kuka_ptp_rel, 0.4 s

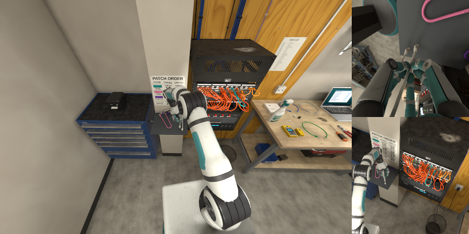R joints -10 55 67 -16 76 73, 663 41 1087, -25 -32 -91, 58 -81 13, 17, tips 0 -16 146, 15 -5 146, 10 13 147, -10 13 147, -15 -5 147. Torso joints 866. Base. Camera 23 176 1813, 68 -10 -73, -15 -99 0

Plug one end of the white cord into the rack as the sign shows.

PTP_REL {A1 3.66, A2 -2.25, A3 1.60, A4 7.49, A5 -2.20, A6 11.79}
